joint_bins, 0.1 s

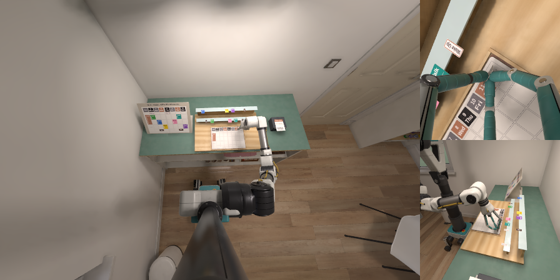R joints 19 29 -7 89 -151 85 5, 609 -300 64, 34 1 -94, -94 -1 -34, 1, tips 0 -10 199, 6 2 198, -5 2 198. Torso joints 494. Base. Camera 33 -10 1194, 38 0 -93, -2 -100 0

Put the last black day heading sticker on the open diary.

128 128 128 128 128 128 128 0 128 128 128 128 128 128 128 128 128 128 128 128 128
